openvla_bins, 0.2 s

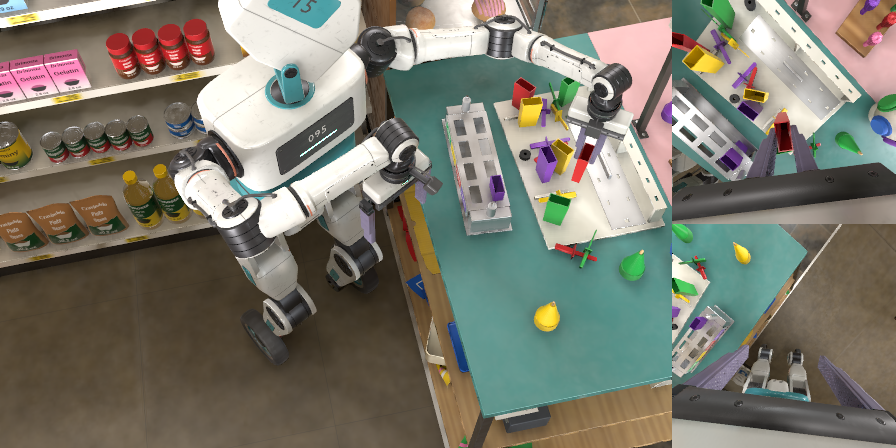R 120 -16 1579, 6 50 86, -76 58 -29, 128. L 585 -162 1828, 7 50 86, 89 37 -28, 25. Base. Camera 1728, -6 -50 -86

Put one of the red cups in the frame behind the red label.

128 128 128 128 128 128 255 93 112 120 126 113 100 41 128 128 128
